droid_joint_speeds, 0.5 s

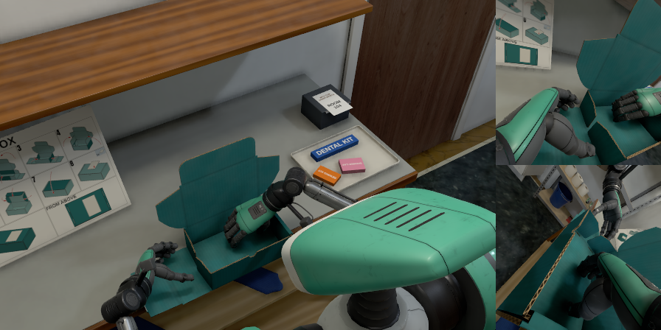R joints 45 29 -39 98 65 -72 -55, 527 -49 18, 27 2 -96, 1 100 2, 61, tips 13 11 124, 19 92 126, 4 83 125, -12 86 121, -28 88 109. L joints 12 22 3 109 67 -64 22, 514 148 59, 0 -83 -56, -100 1 -1, 83, tips 15 2 125, 21 -96 125, 4 -95 126, -13 -97 122, -27 -93 108. Torso joints 212. Base. Camera -205 362 1110, 62 -35 -70, -50 -87 -1

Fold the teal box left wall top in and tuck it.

[-0.01, 0.01, 0.00, 0.01, 0.00, 0.00, 0.00, 0.43, -0.002, -0.021, 0.003, 0.001, 0.001, -0.002, 0.000, 0.007, 0.000, 0.000, 0.000, 0.000, 0.000, 0.000, 0.000, 0.00, 0.00, 0.00, 0.00, 0.00, 0.00, 0.01, 0.13, 0.000, 0.000, 0.000, 0.000, 0.000, 0.000, 0.000, 0.000, 0.000, 0.000, 0.000, 0.000, 0.000, 0.000, 0.000, -0.001, 0.000, 0.000, 0.000]
